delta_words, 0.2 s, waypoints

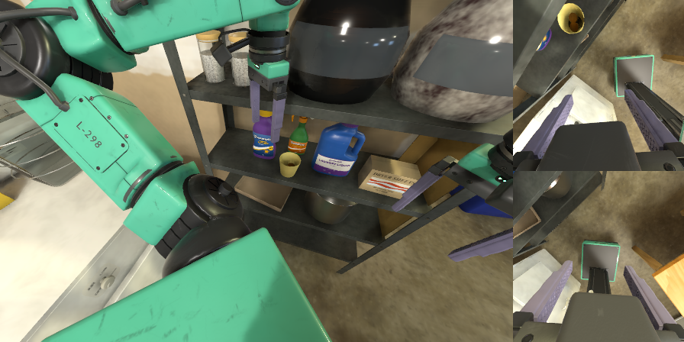R 276 266 117, 0 100 0, 46 0 -89, 80. L 19 226 343, 0 100 0, 46 0 -89, 80. Camera 843, 0 74 67, 100 0 0

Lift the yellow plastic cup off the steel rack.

R down 20 away 1 L right 1 down 20
